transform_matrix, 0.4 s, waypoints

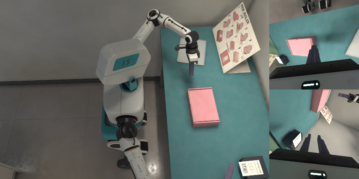R 579 -412 1060, 51 82 -26, -11 36 93, 31. L 452 170 1061, 10 -34 -94, -2 94 -34, 0. Base. Camera 149 -613 2329, -4 47 -88, 100 -1 -5
right matrix: -0.852 -0.111 0.512 0.579 0.446 0.358 0.820 -0.412 -0.274 0.927 -0.256 1.060; gripper: 0.031
left matrix: -0.995 -0.017 0.095 0.452 -0.049 0.940 -0.339 0.170 -0.084 -0.342 -0.936 1.061; gripper: 0.000
base: 0.000 0.000 0.000

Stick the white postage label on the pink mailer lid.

right matrix: -0.722 0.071 0.688 0.605 0.692 0.087 0.717 -0.473 -0.009 0.994 -0.112 1.027
left matrix: -0.995 -0.017 0.096 0.452 -0.048 0.940 -0.338 0.169 -0.084 -0.341 -0.936 1.062
